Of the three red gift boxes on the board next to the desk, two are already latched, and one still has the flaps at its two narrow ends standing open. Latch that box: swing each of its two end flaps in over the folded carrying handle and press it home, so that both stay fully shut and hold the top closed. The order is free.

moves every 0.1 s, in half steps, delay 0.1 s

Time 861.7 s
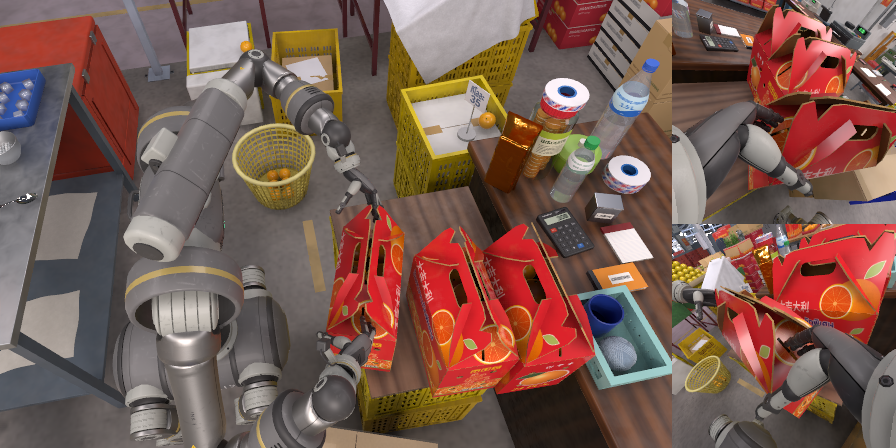C556 R494731340458557571591521536081t513490603i518589604m504593605r490591602l476588586e430747280 L505730415474550417406468509081t513510603i518411604m504409606r489410602l476412586e438695509

R545440427m500497500 L526448587
R540448434 L524454577
R530458448 L518464560
R518474469 L511478537
R507490488 L505490515
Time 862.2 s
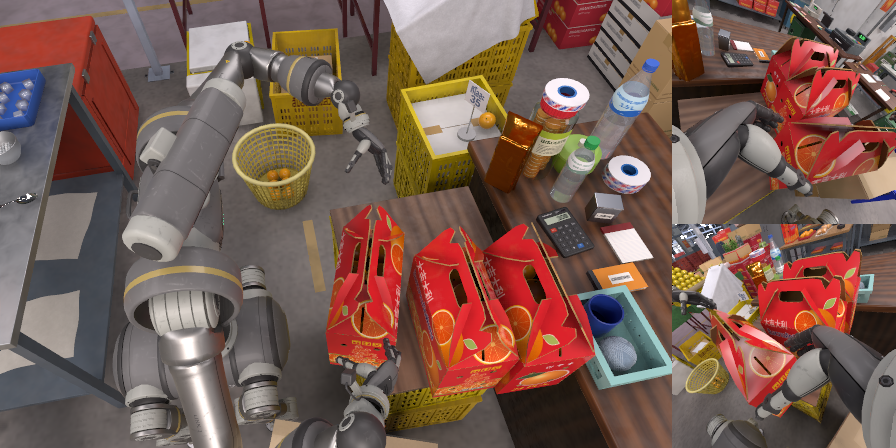C556 R504716322458557571591521537081t513490603i518589604m504590605r490590602l476588586e441737272 L511718435474550417406468510081t513510603i518411604m503410606r489410602l476412586e431691512

L502500504
hold
hold
hold
hold
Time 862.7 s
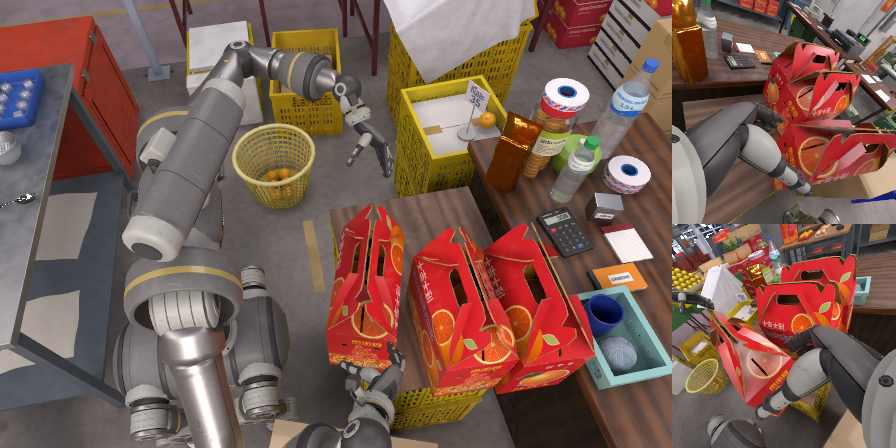C556 R505715320458557570591521537081t513490603i518589604m504590605r490590602l476588586e442735271 L512716437474550417406468510081t513510603i518411604m503410606r489410602l476412586e431691512

hold
L500502500
hold
hold
hold
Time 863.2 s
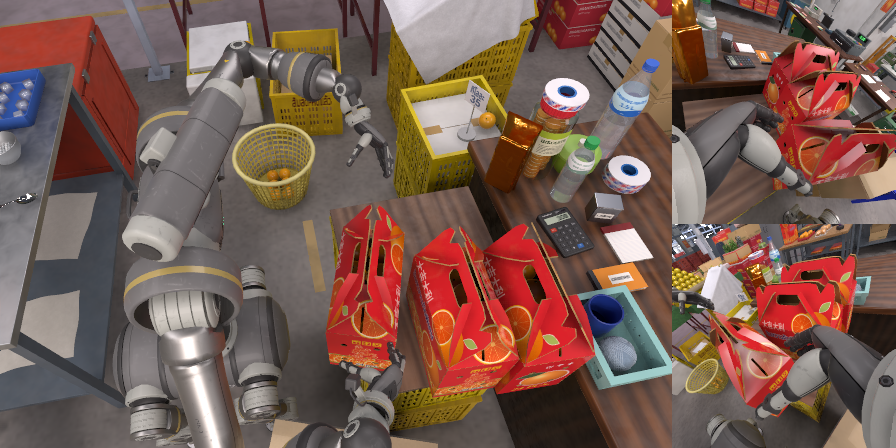C556 R505715321458557570591521537081t513490603i518589604m504590605r490590602l476588586e442735271 L512717437474550417406467510081t513510603i518411604m503410606r489410602l476412586e431691512

done
